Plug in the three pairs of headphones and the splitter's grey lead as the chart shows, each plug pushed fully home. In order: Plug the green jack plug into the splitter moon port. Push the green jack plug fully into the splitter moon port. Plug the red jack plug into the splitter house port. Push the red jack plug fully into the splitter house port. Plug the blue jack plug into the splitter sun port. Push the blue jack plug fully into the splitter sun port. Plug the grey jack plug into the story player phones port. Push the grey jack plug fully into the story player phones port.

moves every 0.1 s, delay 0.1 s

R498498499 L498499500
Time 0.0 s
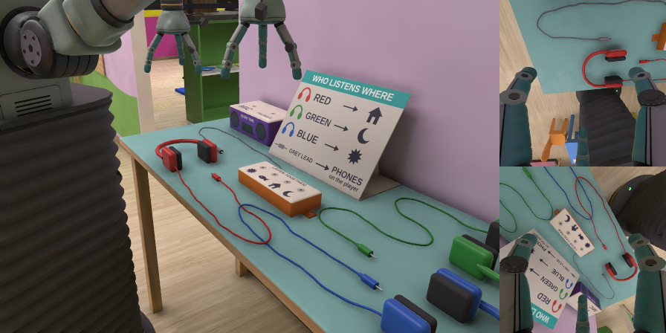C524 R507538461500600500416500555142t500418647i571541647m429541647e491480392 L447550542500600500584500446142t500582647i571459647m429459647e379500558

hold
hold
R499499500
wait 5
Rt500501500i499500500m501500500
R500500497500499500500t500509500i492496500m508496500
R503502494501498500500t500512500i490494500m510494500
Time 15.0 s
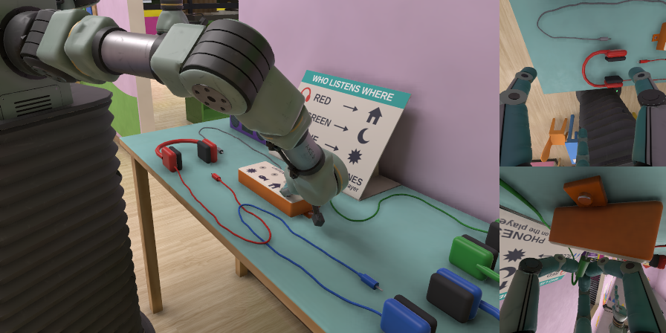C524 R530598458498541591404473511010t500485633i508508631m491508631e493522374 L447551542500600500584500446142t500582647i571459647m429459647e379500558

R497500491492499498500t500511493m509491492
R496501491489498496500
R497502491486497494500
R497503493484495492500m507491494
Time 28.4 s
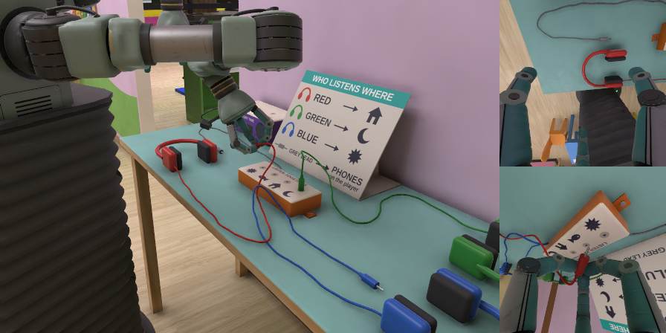C524 R509587474555581482559478578008t500483632i507506631m492506631e510520426 L447550542500600500584500446142t500582647i571459647m429459647e379500558

R539497474490487476500
R531504479493490480500
R521511485496493486500
R511514491498496491500
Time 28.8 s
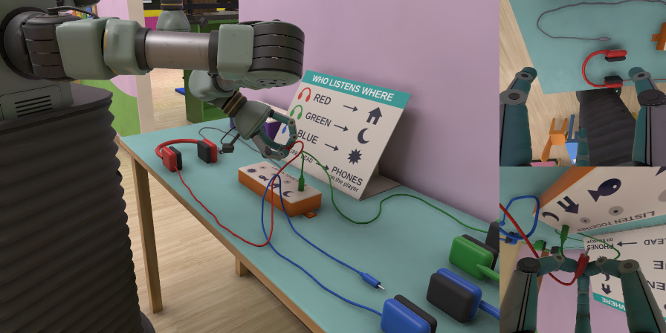C524 R525586464579559485537474589008t500483632i507505631m492506631e509525416 L447550542500600500584500446142t500582647i571459647m429459647e379500558

R503513496
R499508499t500510493i498491496m503491496
R498503500
hold
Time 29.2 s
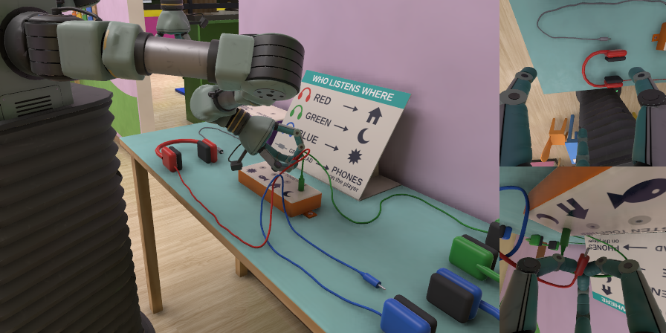C524 R529591462584552486531473591008t500483632i507505631m492505631e509529415 L447551542500600500584500446142t500582647i571459647m429459647e379500558

Rt500511494i491494492m509494492
hold
hold
hold
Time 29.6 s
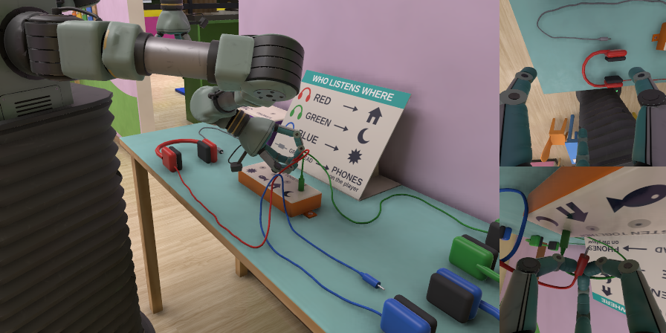C524 R529591462584552486531473591007t500483632i507506630m493506630e509529415 L447550542500600500584500446142t500582647i571459647m429459647e379500558

hold
R499501500498500498500
R499503501497499496500t500509496i493494495m507494495
R499505502496498494500t500508496i495495496m505495496
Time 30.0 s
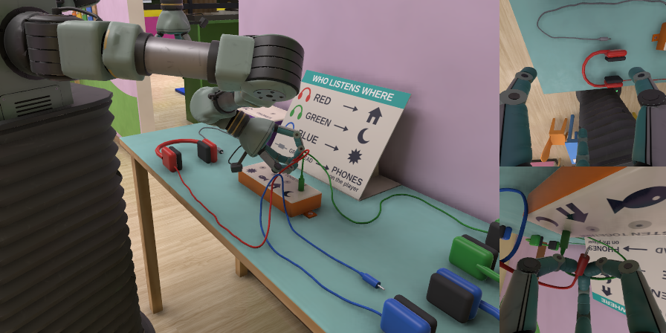C524 R529592462585551486531474591007t500483632i507506630m493506630e509530415 L447550542500600500584500446142t500582647i571459647m429459647e379500558

R499506502496499494500
R498506501496499494500m506494496
R498506501497499494500
R497505501498499496500
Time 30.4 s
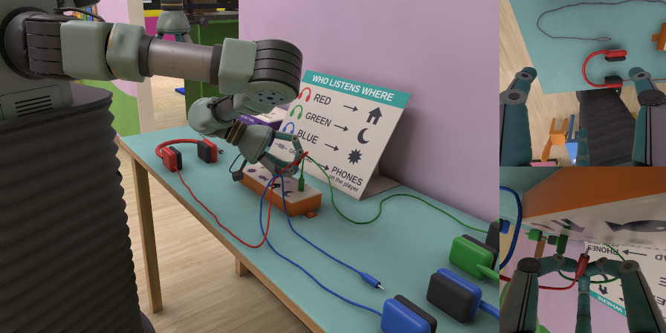C524 R529595463589543485527476593008t500483633i507506631m493506631e509532421 L447551542500600500584500446142t500582647i571459647m429459647e379500558

R498504500
R498503500
R498503500
R498503500
